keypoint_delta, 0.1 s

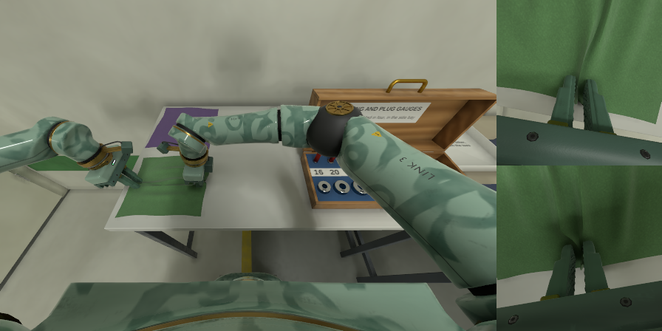R -157 466 270, -14 99 -2, -3 1 100, 11. L -361 465 266, 22 98 0, 3 0 -100, 12. Base. Head 0 54. Camera 480, 0 81 58, 100 0 0

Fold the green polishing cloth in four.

R501503500499500504500500495 L500503501499499502500499494 B500500500 E500500
